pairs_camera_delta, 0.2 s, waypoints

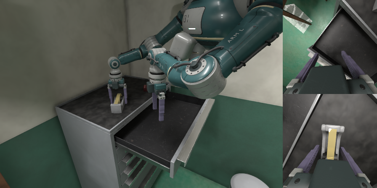R -131 44 883, 5 90 43, -100 2 8, 72. L 69 75 629, 5 90 43, -20 -41 89, 80. Camera 1405, -5 -90 -43

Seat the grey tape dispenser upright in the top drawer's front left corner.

R: position x=+0 y=+11 z=+6 rotation rx=+0.1 ry=-0.2 rz=+0.3 | L: position x=+0 y=+0 z=+0
